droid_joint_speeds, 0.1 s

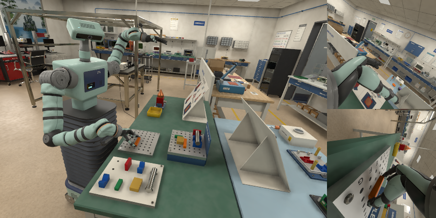R joints 16 26 -3 109 86 -77 -81, 505 -179 27, 77 14 -62, -18 98 0, 47, tips 12 0 104, 12 81 105, 5 38 53. L joints 23 136 23 125 -125 73 -39, 446 271 533, 88 -37 -28, -39 -92 0, 81, tips 13 10 103, 18 -89 104, 3 -89 105. Torso joints 259. Base. Camera 858 -808 548, -29 87 -41, 94 34 7

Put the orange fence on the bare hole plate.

[0.04, 0.03, -0.04, 0.03, -0.03, -0.06, 0.15, 0.39, 0.001, -0.015, 0.001, -0.001, 0.019, -0.002, 0.000, 0.000, 0.000, 0.01, 0.00, 0.00, 0.00, 0.00, 0.00, 0.00, 0.00, 0.000, 0.000, 0.000, 0.000, 0.000, 0.000, 0.000, 0.000, 0.000, 0.000, 0.000, 0.000, 0.00]
